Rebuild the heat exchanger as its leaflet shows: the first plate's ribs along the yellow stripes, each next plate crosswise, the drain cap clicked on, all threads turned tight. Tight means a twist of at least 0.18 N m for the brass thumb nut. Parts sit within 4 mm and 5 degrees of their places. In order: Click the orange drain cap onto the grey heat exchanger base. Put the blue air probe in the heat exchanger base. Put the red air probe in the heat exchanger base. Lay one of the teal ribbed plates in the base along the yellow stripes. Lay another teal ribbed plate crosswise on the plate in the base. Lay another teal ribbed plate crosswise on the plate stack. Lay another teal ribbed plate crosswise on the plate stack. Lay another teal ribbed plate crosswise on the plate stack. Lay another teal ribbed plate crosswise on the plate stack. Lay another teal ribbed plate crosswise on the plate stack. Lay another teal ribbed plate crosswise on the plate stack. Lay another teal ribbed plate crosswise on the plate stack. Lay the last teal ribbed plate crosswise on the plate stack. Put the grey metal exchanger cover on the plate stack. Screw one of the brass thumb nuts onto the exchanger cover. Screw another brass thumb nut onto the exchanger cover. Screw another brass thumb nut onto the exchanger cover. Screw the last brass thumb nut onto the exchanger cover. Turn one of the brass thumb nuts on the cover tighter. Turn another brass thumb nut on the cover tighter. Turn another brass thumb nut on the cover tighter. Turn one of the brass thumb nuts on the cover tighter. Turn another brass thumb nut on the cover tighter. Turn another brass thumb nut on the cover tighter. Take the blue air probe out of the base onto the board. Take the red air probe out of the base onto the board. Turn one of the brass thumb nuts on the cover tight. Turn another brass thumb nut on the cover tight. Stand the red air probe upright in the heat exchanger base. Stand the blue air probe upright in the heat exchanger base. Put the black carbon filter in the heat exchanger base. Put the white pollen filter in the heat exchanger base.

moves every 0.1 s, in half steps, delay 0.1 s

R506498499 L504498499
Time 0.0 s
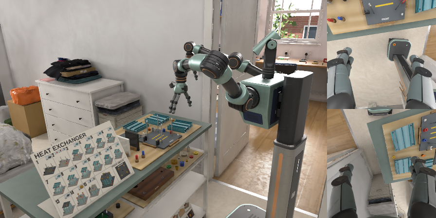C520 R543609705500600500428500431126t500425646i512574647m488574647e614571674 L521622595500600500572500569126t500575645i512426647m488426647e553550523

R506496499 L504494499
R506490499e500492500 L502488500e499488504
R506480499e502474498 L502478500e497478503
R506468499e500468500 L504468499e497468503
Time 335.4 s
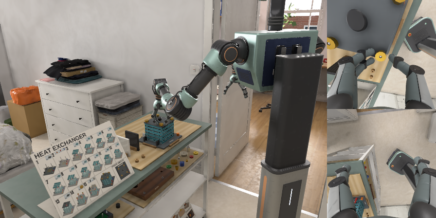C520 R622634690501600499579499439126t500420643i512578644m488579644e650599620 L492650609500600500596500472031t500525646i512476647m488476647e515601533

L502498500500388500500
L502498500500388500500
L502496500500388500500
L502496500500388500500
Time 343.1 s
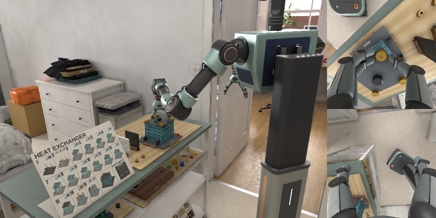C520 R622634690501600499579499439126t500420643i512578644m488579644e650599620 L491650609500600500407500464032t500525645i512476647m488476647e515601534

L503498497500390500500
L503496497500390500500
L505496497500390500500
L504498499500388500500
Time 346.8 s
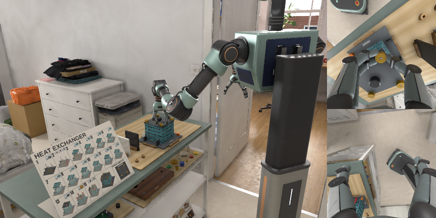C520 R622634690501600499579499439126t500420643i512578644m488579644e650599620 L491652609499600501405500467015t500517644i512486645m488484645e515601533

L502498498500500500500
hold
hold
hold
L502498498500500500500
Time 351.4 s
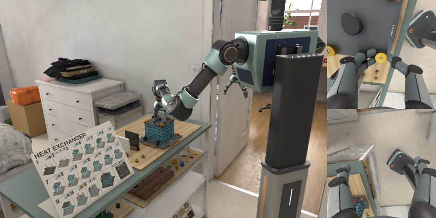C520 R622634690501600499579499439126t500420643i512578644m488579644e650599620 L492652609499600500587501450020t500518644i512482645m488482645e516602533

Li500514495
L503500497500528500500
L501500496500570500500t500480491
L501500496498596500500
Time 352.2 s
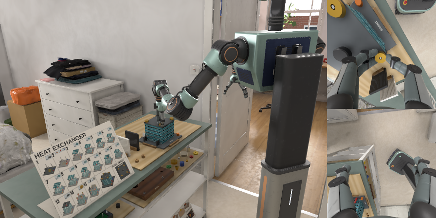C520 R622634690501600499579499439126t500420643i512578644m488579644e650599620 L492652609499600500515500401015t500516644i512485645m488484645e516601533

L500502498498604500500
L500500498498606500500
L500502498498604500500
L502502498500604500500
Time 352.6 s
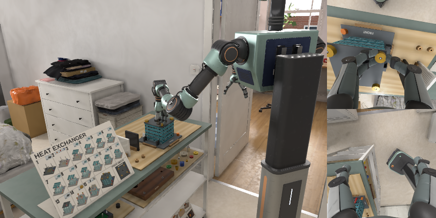C520 R622634690501600499579499439126t500420643i512578644m488579644e650599620 L491652609500600500441500419015t500516644i512485645m488484645e515601533

L502502498500602500500
L502502498498578500500
L502500498498536500500
hold
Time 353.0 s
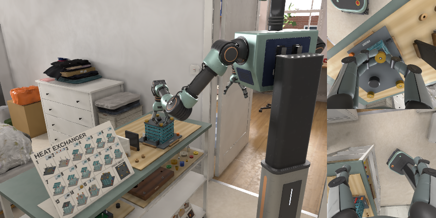C520 R622634690501600499579499439126t500420643i512578644m488579644e650599620 L491652609500600500405500468015t500516644i512485645m488484645e515601533

hold
L502498498
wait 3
Lt500484493i500511496m500512496
Lt500494498i500504499m500505499
Lt500501500i500499500m500499500
Lt500502500i500498500m500498500
Lt500503500i500497500m500497500
Li500497500m500497500
hold
Lm500497501
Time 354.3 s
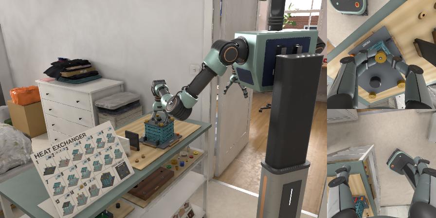C520 R622634690501600499579499439126t500420643i512578644m488579644e650599620 L491652609500600500405500469023t500521644i512481645m488481645e515601534

hold
L502492498m500497501
L503486497500494500500
L503486497500456502500t500501500i500499500
L505492497500414502500t500503501i500497501
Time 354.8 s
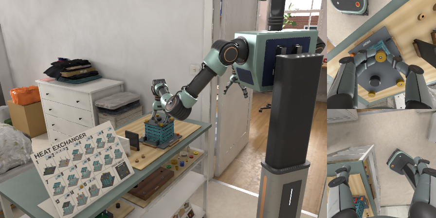C520 R622634690501600499579499439126t500420643i512578644m488579644e650599620 L491651609500600500407500464024t500521644i512480645m488478646e515601533

L504496499502392500500t500503501i500497501m500498501
L504498499502386500500t500503501i500497501
L503498497500386500500
L505498497500386500500
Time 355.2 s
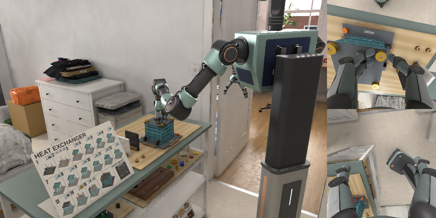C520 R622634690501600499579499439126t500420643i512578644m488579644e650599620 L491650609500600500462500407030t500524645i512477646m488477646e515601533

L504496499500388500500t500501500
L504498499500386500500
L504500499500386500500
L504502499500390500500
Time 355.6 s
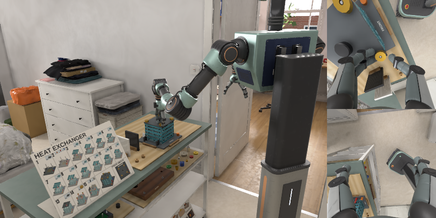C520 R622634690501600499579499439126t500420643i512578644m488579644e650599620 L492651609500600500544500410031t500525645i512477646m488477647e515601533

L502506498502428500500
L502508498502472500500
L502506498
hold
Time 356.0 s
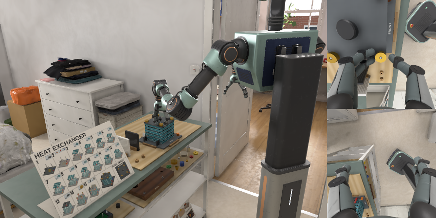C520 R622634690501600499579499439126t500420643i512578644m488579644e650599620 L492652609500600501578501437031t500525645i512477646m488477646e515601533

hold
Li500499501m500499501
Lt500497500i500502501m500502501
Lt500488500i500510501m500511501
Lt500495499i500503500m500503500
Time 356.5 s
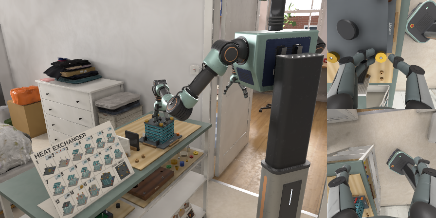C520 R622634690501600499579499439126t500420643i512578644m488579644e650599620 L492652609499600501578501437028t500523645i512478647m488478647e515601533

Lt500487496i500511497m500511497
Lt500481491i500514494m500514494
Lt500479490i500516494m500515494
L503502497498506500500t500478490i500516494m500515494
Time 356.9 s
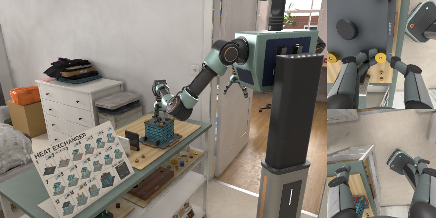C520 R622634690501600499579499439126t500420643i512578644m488579644e650599620 L492652609499600501578501437016t500517645i512484645m488485645e515601533

L503502497498536500500
L503502497498572500500i500516494
L503502497500590500500
L502502498500594500500
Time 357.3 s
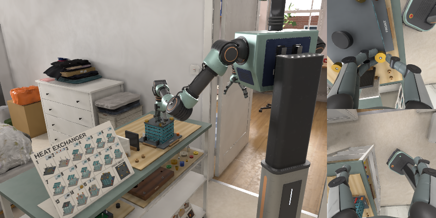C520 R622634690501600499579499439126t500420643i512578644m488579644e650599620 L492652609499600500552501415014t500516644i512484645m488485645e516602533

L502502498498596500500
L502502498498598500500
L502502498498600500500
L502502498498598500500
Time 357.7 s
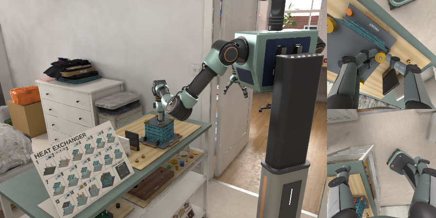C520 R622634690501600499579499439126t500420643i512578644m488579644e650599620 L491652609500600501485501401014t500516644i512484645m488486645e515601533

L502502498498596500500
L502502498500596500500
L502502498500598500500
L503502497500592500500
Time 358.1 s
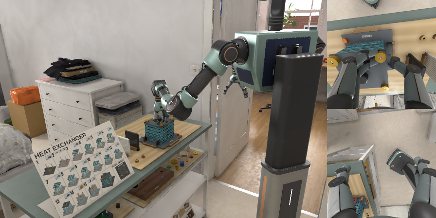C520 R622634690501600499579499439126t500420643i512578644m488579644e650599620 L491652609500600501425500434014t500516644i512484645m488486645e515601533

L505502497500562502500
L505502497498526502500
hold
hold
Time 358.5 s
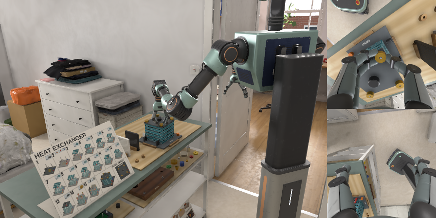C520 R622634690501600499579499439126t500420643i512578644m488579644e650599620 L491652609500600500406500465014t500516644i512484645m488486645e515601534

L502498498500500500500
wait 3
Lt500482492i500514495m500512496
Lt500492497i500507498m500505498
Lt500501500i500499500m500499500
Lt500502500i500498500m500498500
Lt500503500i500497500m500497500
Lt500503500i500496500m500496500
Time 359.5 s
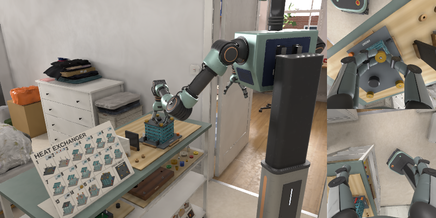C520 R622634690501600499579499439126t500420643i512578644m488579644e650599620 L491652610500600500406500465018t500519645i512482645m488484645e515601534

Lt500503500i500496500m500496500
Lm500496500
Li500499500
Lm500497501
Li500501500
L503490497
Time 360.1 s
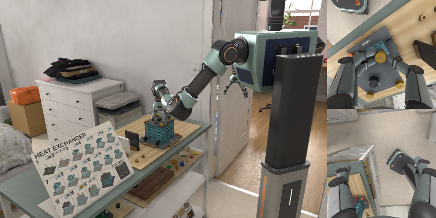C520 R622634690501600499579499439126t500420643i512578644m488579644e650599620 L491652609500600500406500465025t500522645i512478645m488480645e515601534

L503480497500502500500
L503464505500488500500t500501500i500499500m500498500
L501448515500470500500t500502501i500498501m500498501
L497452530500442500500t500503501i500497501
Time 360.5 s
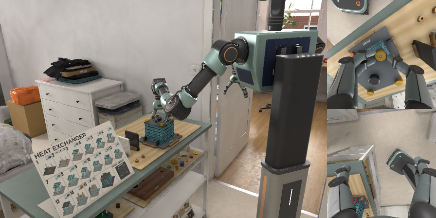C520 R622634690501600499579499439126t500420643i512578644m488579644e650599620 L491648610500600500408500462026t500522645i512479645m488479646e514600534

L496466546500416500500
L496482554500402500500m500499500
L494492556500398500500
L494496554500398500500
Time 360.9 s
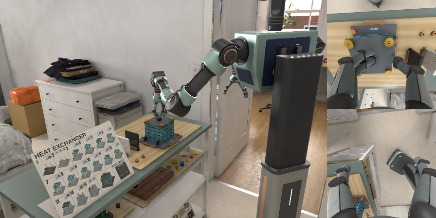C520 R622634690501600499579499439126t500420643i512578644m488579644e650599620 L490641619500600500442500418031t500524646i512477646m488477646e515601546

L495498550500400502500
L495500550500396502500
L495500550502398502500
L495500552502400502500
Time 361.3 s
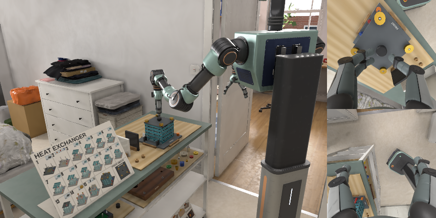C520 R622634690501600499579499439126t500420643i512578644m488579644e650599620 L488641631500600499516499401031t500525646i512477646m488476646e520601560

L494502554502400500500
L495510552502400500500
L496522548500398500500
L498534536500416502500
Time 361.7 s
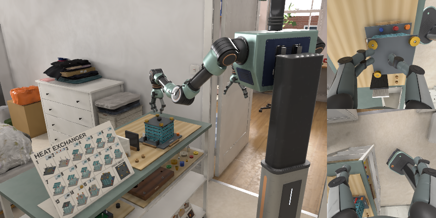C520 R622634690501600499579499439126t500420643i512578644m488579644e650599620 L486643643500600500579500439031t500525646i512477646m488476646e523597573

L500540520502440502500
L503534507502466500500
L502520500502486500500
L502510498
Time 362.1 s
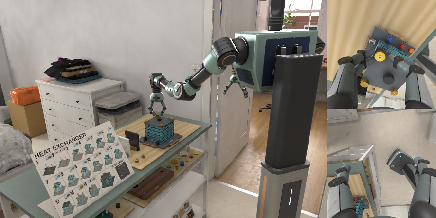C520 R622634690501600499579499439126t500420643i512578644m488579644e650599620 L486651648500600500598500482031t500525646i512477646m488476646e525594579

hold
hold
Lt500501500
Lt500499500i500501500
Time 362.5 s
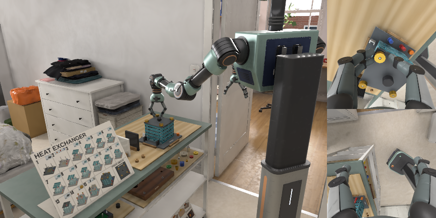C520 R622634690501600499579499439126t500420643i512578644m488579644e650599620 L486652649500600500599500484031t500524645i512477646m488476646e525594579

L501504496t500490500i500509500m500509500
Lt500489500i500511500m500511500
Lt500490500m500511500
Lt500497498i500502499m500502499
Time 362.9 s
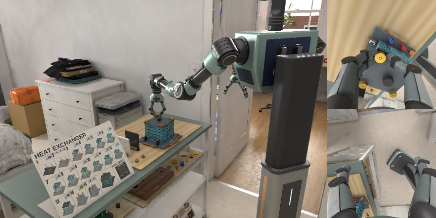C520 R622634690501600499579499439126t500420643i512578644m488579644e650599620 L485652649500600501599500483018t500517646i512484647m488481647e525594579

L503506495t500489494i500507496m500508496
Lt500482490i500512494m500513494
Lt500482491i500513494m500514494
L503502495500502500500
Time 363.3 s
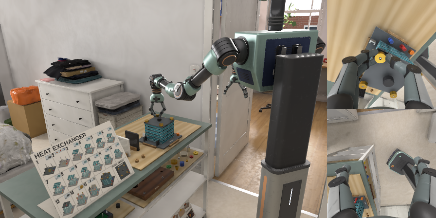C520 R622634690501600499579499439126t500420643i512578644m488579644e650599620 L485652649500600501599500483015t500516644i512485645m488483645e525594579

L503502495500534500500t500481492i500514495m500516495
L503502495498576500500
L501502494498602500500
L501502494500608500500
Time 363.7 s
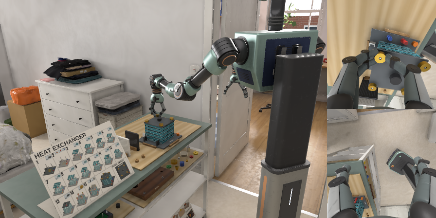C520 R622634690501600499579499439126t500420643i512578644m488579644e650599620 L485652648500600500587500450014t500515644i512485645m488483645e525594579

L501504494500612500500
L501504496498612500500
L501504496498612500500
L501504496500612500500
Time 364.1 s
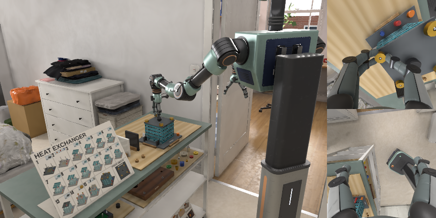C520 R622634690501600499579499439126t500420643i512578644m488579644e650599620 L485652648499600500524500403014t500516644i512485645m488484645e525594579

L500504498500612500500
L500504498498610500500
L502504498498580500500
L502504498500536498500
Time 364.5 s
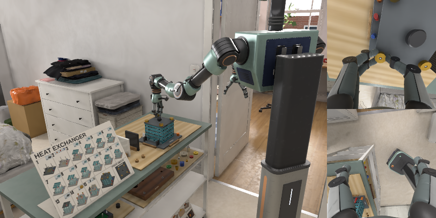C520 R622634690501600499579499439126t500420643i512578644m488579644e650599620 L485652648499600500449500414014t500516644i512485645m488484645e525594579

hold
L502504498500504500500
hold
L502498498500500500500
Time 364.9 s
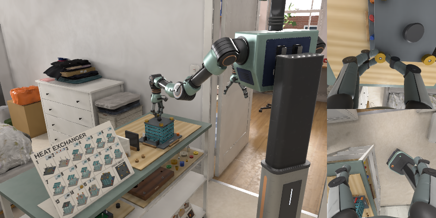C520 R622634690501600499579499439126t500420643i512578644m488579644e650599620 L485652648500600500442500418014t500516644i512486645m488484645e525594579

hold
hold
hold
hold
L502498498500500500500
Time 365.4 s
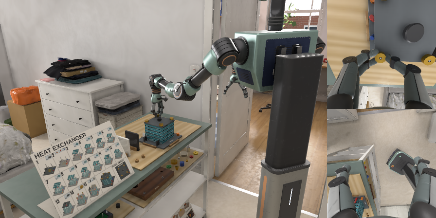C520 R622634690501600499579499439126t500420643i512578644m488579644e650599620 L485652648500600500443500418014t500516644i512486645m488484646e525594579

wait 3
Lt500488495i500508497m500509497
Lt500498499i500502499m500502499
Lt500501500i500499500m500499500
Lt500502500i500498500m500498500
Lt500503500i500496500m500497500
Lt500505500i500494500m500495500
Lt500506501i500493501m500494501
Lt500507501i500495501m500496501
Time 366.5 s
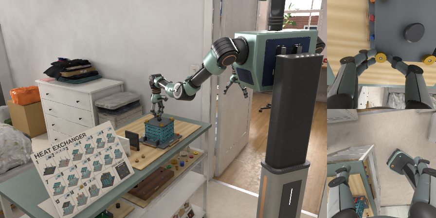C520 R622634690501600499579499439126t500420643i512578644m488579644e650599620 L485652648500600500443500418024t500521644i512480646m488479646e525594579

Lt500507501
L503498497
L503496497t500504501
L503492497500502500500
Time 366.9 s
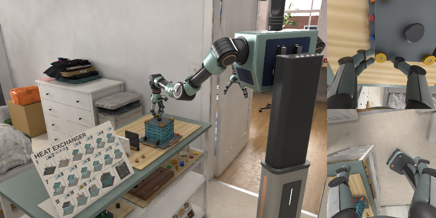C520 R622634690501600499579499439126t500420643i512578644m488579644e650599620 L485652648500600500443500418033t500527645i512477647m488476647e525594579

L502488498500486500500t500500501
L502490498500444500500t500498500
L504494499500406500500t500497500
L505496497500392500500
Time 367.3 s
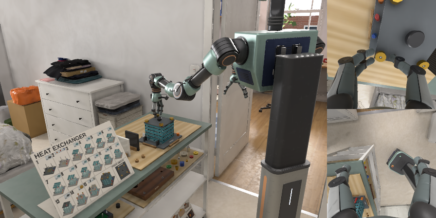C520 R622634690501600499579499439126t500420643i512578644m488579644e650599620 L485650648500600500467500406034t500527646i512477647m488476647e525594579

L505496497502392500500
L502498498502392500500
L502498498500392500500
L504496499500392500500
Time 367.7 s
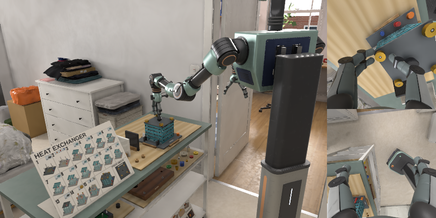C520 R622634690501600499579499439126t500420643i512578644m488579644e650599620 L485651648500600500546500411032t500525646i512477647m488476647e525594578

L504498499500392500500
L504500499500392500500
L504502501500410500500
L502508498500450500500
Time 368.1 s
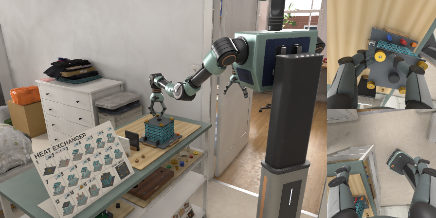C520 R622634690501600499579499439126t500420643i512578644m488579644e650599620 L485651648500600500595500470032t500525646i512477647m488476647e525594579

L502510498
hold
hold
hold
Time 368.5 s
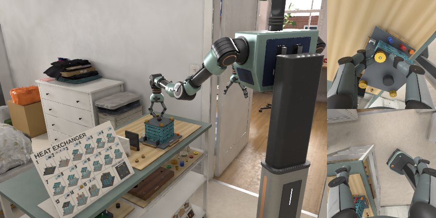C520 R622634690501600499579499439126t500420643i512578644m488579644e650599620 L485652648500600500599500483032t500525646i512477647m488476647e525594579

Lt500497500i500502500m500502500
Lt500488500i500511500m500511500
Lt500493498i500505499m500505499
Lt500484494i500512496m500512496
L503506497500504500500t500479490i500516493m500516493
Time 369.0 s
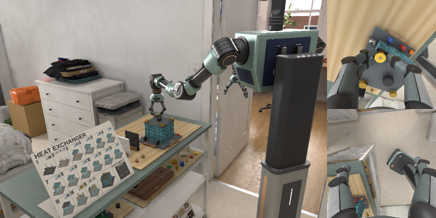C520 R622634690501600499579499439126t500420643i512578644m488579644e650599620 L485652649500600500599500483020t500518645i512482646m488481646e525594579

L503504495500536500500
L503502495500580500500i500516494m500515495
L501502494500604500500
L503502497500612500500i500518493
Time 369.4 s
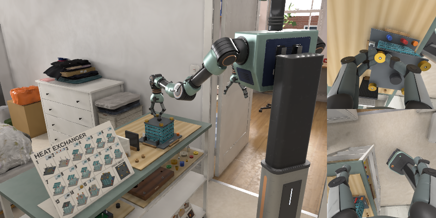C520 R622634690501600499579499439126t500420643i512578644m488579644e650599620 L485652648500600500586500449015t500515644i512482646m488485645e525594579

L502502498500612500500m500512496
L504502499500610500500i500522491m500510496
L506504499500588500500
L504502499498562500500
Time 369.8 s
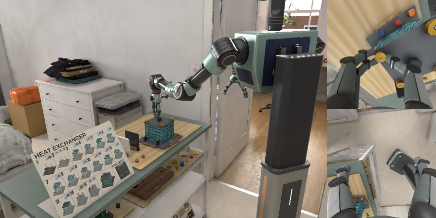C520 R622634690501600499579499439126t500420643i512578644m488579644e650599620 L485652648500600501525501403015t500515644i512481647m488485645e525594578

L504502499498544500500
L506502499500538500500
L506502499500538500500
L506502499500542500500
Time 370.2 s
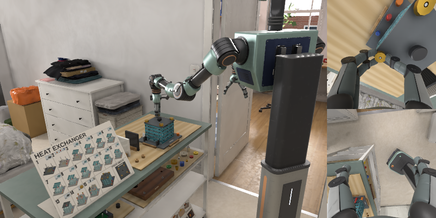C520 R622634690501600499579499439126t500420643i512578644m488579644e650599620 L484652648499600500494500400014t500515644i512482646m488485645e525594578

L506502499500562500500
L504502499500588500500
L506502499498570500500
L507502497498534500500
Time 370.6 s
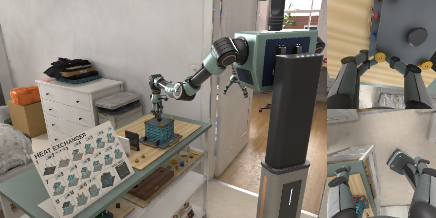C520 R622634690501600499579499439126t500420643i512578644m488579644e650599620 L484652648499600500448500414015t500515644i512482646m488486645e525594579

hold
L507502497500504498500
hold
hold
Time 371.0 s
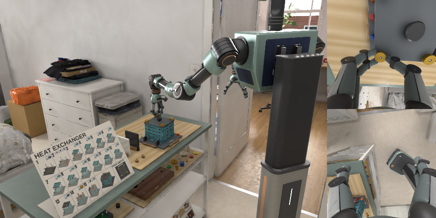C520 R622634690501600499579499439126t500420643i512578644m488579644e650599620 L484652648500600500443500418015t500515644i512482646m488486645e525594579

L502498498500500500500
hold
hold
hold
Lt500483493i500519492m500510497
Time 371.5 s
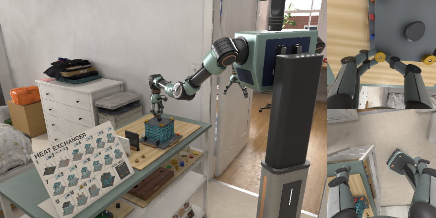C520 R622634690501600499579499439126t500420643i512578644m488579644e650599620 L484652648500600500443500418015t500516644i512481647m488485645e525594579

Lt500492497i500510497m500505499
Lt500501500i500499500m500500499
Lt500502500i500498500m500498500
Lt500503500i500497500m500497500
Lt500504500i500496500m500496500
Li500496500
Lt500503500i500498500m500497500
